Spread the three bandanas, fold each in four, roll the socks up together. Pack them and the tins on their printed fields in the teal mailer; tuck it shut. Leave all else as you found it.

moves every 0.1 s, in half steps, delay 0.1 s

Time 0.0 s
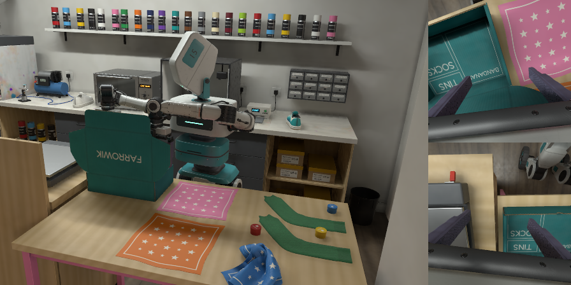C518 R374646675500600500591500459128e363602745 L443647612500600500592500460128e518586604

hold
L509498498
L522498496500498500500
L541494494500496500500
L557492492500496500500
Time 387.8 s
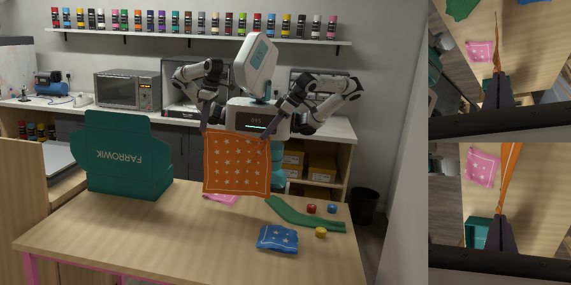C518 R494602594486599504473500404002e467557654 L555602577450585514473500404002e648556613

R496536491499498498500 L500536490
R496536488 L500536487499500498500
R494536482 L498536481498500497500
R492534476498500501500 L496536475
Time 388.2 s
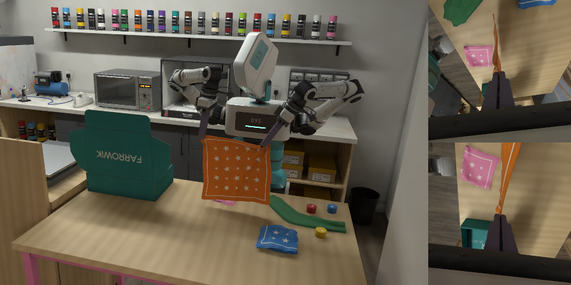C518 R493610593487599503474500404002e464560653 L555610575451586514473500404002e648558611

R488532469 L493532468497500500500
R490530464497500500500 L490530464
R490530460 L490530460497498500500
R487530457496500501500 L490530457496498501500
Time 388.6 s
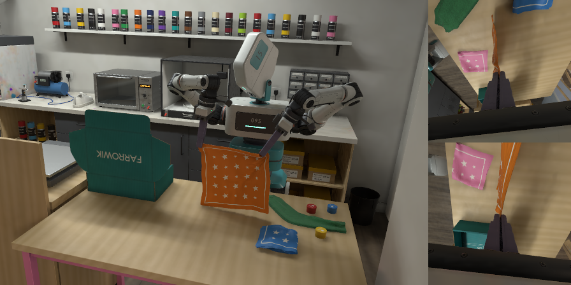C518 R491617586487599503473499404002e464564649 L553617569451587513473499404002e645561607

R487530457 L489530456
R489528456497500502500e517510479 L489530456496500501500
R488530454496500501500 L488530454
R489530456496498501500 L489528456497498500500
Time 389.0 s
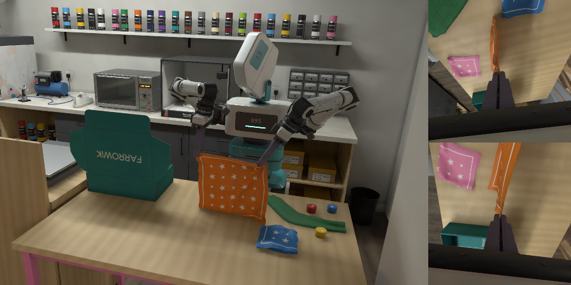C518 R489624576486599501473497404002e467567644 L550624559451586510473496404002e640565602

R486530458496498501500 L488528459496498501500
R488528459494500502500 L488528459496500501500
R490530460494500502500 L488530459494500502500
R490532460494500502500 L490532460493500500500
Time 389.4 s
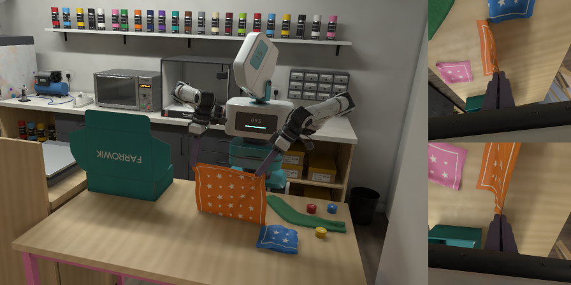C518 R486631567485599498473494404002e470572639 L548631550450586509473494404002e635570597

R488532461494500502500 L491534462493498500500
R489532463491500502500 L489534463492498503500
R490534464490500503500 L490532464492500503500
R492534466491500502500 L492532466491500502500
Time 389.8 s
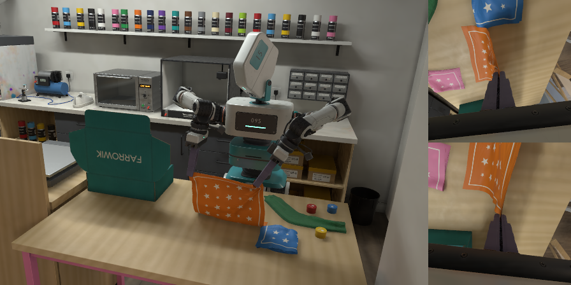C518 R484638558484599493473489404002e472576635 L545638541449586504473489404002e631575594

R489534466492500503500 L490534464491500502500
R490536464491498504500 L492534463491498502500
R490534464490498503500 L490534464490498503500
R492534466491500502500 L492534466490500503500
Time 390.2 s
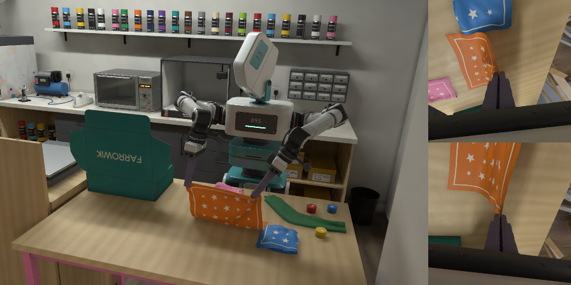C518 R482646551482598487474483405002e473581632 L543646533448585499473483405002e627580591

R490532467491500502500 L492532466491500502500
R491530469491500502500 L492532466491500502500
R492526473491500502500 L492526473491500502500
R493520478494500502500 L494522479
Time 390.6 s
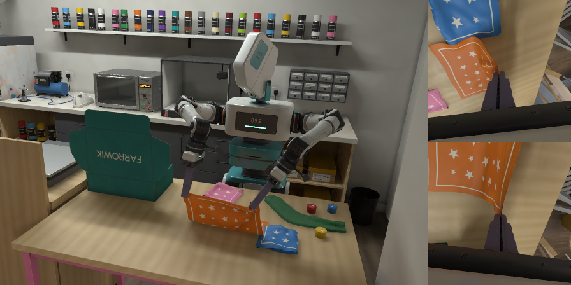C518 R480653544481596481474477406002e474586629 L541653526446584494473476407002e624586589

R495516484496500501500 L497514482496498501500
R497512487496500501500 L497512487
R498506494
L500502500498500501500
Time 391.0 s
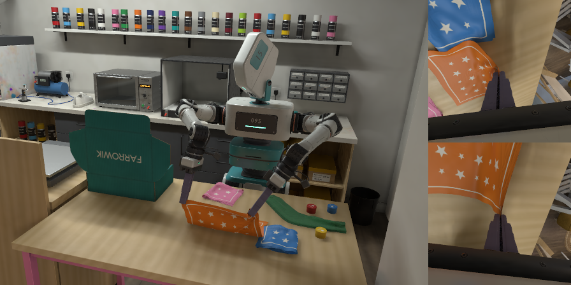C518 R479657540480595478474473407002e475588628 L540657522446584491474473407002e622590588

hold
L500500500
hold
hold
hold
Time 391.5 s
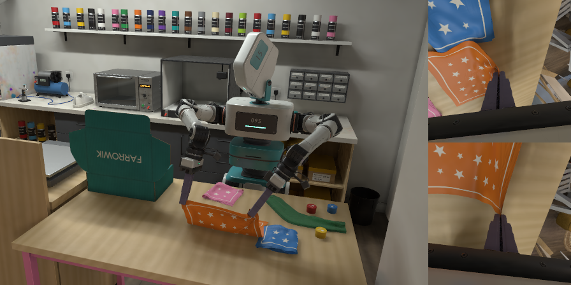C518 R478657539480595477474473407002e475589628 L540657522445583490474472407002e622590588

R500504503498502501500 L500504500499502498500
R502508506497504502500 L500508500496504498500
R503512510497506502500 L501514502495504496500
R505516514497508502500 L504516502493506498500
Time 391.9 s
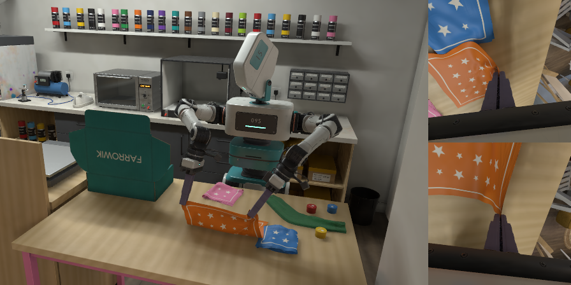C518 R479658540478595476473471408002e474588628 L540658522446584490472471408002e622590588

R507520520494510502500 L504520502493508498500
R507522522492510503500 L504522505490508497500e506494501
R507522525492508503500e484482515 L506522508489506499500
R509520528492506503500 L508518514490504500500
